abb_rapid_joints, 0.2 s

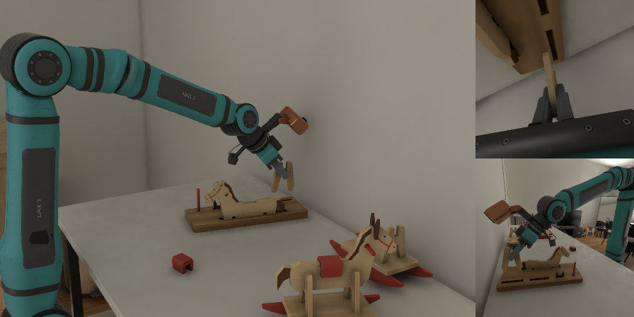R joints 12 1 114 -13 26 31, 751 -175 875, 59 -24 -77, 51 85 13, 8. Camera -505 -1079 1410, 72 62 -30, 65 -76 0
MoveAbsJ [12.4,0.7,114.2,-13.3,26.2,31.1], vmax, fine, tool0;
g_MoveTo 8.3;

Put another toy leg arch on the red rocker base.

MoveAbsJ [19.2,-1.3,113.0,-1.9,28.6,13.1], vmax, fine, tool0;
g_MoveTo 0.0;
